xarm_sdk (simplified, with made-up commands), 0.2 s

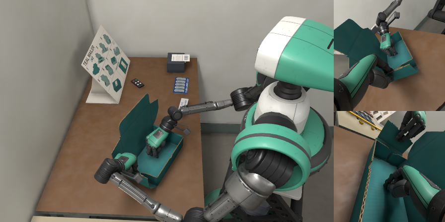R 454 40 15, 7 17 -98, 41 89 18, 0, tips 15 53 117, 24 44 123, 4 45 118, -10 42 60, -22 41 54. L 469 213 116, 0 -8 -100, -7 99 -8, 0, tips 15 -38 123, 23 -48 125, 7 -51 125, -10 -42 56, -22 -42 51. Base. Camera 107 677 1028, 29 -65 -71, -92 -39 -2
right.set_servo_cartesian([454.1, 40.2, 15.1, 169.4, -0.3, 155.2])
right.set_gripper_position(0)
right.move_thumb(15.2, 52.7, 116.9)
right.move_index(24.3, 43.9, 122.7)
right.move_middle(4.0, 44.8, 117.7)
right.move_ring(-10.0, 41.6, 60.2)
right.move_little(-21.7, 40.6, 54.5)
left.set_servo_cartesian([469.4, 213.2, 116.0, -175.4, -0.3, -176.0])
left.set_gripper_position(0)
left.move_thumb(14.5, -37.6, 123.3)
left.move_index(23.4, -48.0, 124.8)
left.move_middle(6.7, -50.7, 124.8)
left.move_ring(-10.4, -42.3, 55.7)
left.move_little(-22.0, -42.1, 50.6)
base.move(0.0, 0.0, 0.0)

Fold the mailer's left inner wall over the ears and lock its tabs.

right.set_servo_cartesian([452.1, 39.5, 5.4, 170.1, -0.4, 155.2])
right.move_thumb(9.2, 45.5, 119.1)
right.move_index(29.4, 53.0, 126.1)
right.move_middle(2.2, 53.4, 123.1)
right.move_ring(-10.1, 41.6, 60.2)
right.move_little(-21.4, 40.6, 54.6)
left.set_servo_cartesian([468.7, 195.4, 123.9, -182.1, -0.5, -175.9])
left.move_thumb(19.9, -70.6, 105.1)
left.move_index(17.7, -31.4, 115.6)
left.move_middle(3.9, -32.9, 113.2)
left.move_ring(-10.6, -42.6, 55.6)
left.move_little(-21.4, -41.6, 50.9)
base.move(0.2, -0.2, 0.0)
